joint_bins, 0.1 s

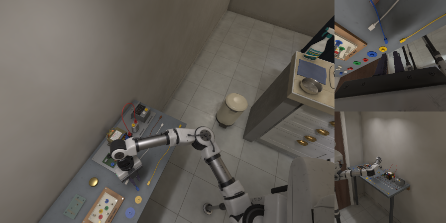R joints 50 97 -87 88 122 -102 70, 715 -1 94, -39 22 -90, -47 -88 -2, 18. Torso joints 607. Base. Camera 575 115 960, 15 -53 -84, -92 -38 7

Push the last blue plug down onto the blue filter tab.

127 127 125 128 130 131 128 42 127 128 128 128
